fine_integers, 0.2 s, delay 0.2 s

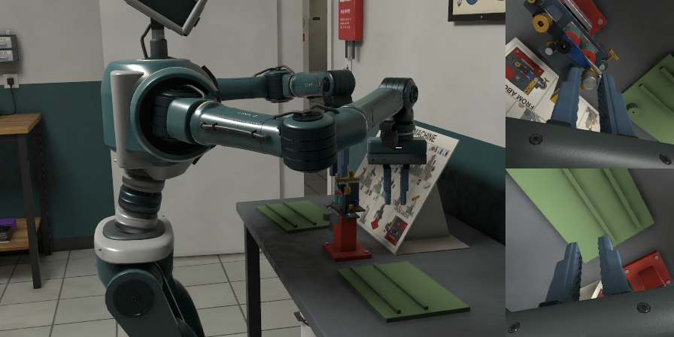R 469 -287 1039, 0 -1 -100, -95 32 0, 18. L 434 -29 1039, 0 0 -100, -59 81 0, 18. Base. Camera -25 -1442 1379, 17 96 -22, 98 -18 -3
46927,-28708,103858,18309,-25418,143,1822,43409,-2926,103919,9704,-29857,60,1827,0,0,0

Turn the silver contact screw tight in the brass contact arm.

46927,-28681,103873,18309,-25417,144,1822,43420,-2919,103924,19468,-24647,-53,1827,-3,0,0
